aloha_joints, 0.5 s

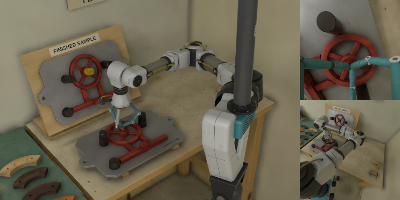R joints 84 40 -83 119 84 -95 150, 521 -106 47, 0 0 -100, 30 -95 0, 4, tips 0 -8 166, 7 4 167, -2 9 166. Torso joints 333. Base. Camera -320 1039 1141, 44 -71 -55, -86 -51 -2
[1.458, 0.706, -1.442, 2.076, 1.466, -1.653, 2.626, 0.02, 0.000, -0.008, 0.166, 0.007, 0.004, 0.167, -0.002, 0.009, 0.166, 0.333, 0.000, 0.000, 0.000]

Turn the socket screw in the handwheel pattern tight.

[1.481, 0.704, -1.475, 2.079, 1.475, -1.631, 1.608, 0.05, 0.000, -0.012, 0.166, 0.009, 0.005, 0.167, -0.007, 0.010, 0.166, 0.333, 0.000, 0.000, 0.000]
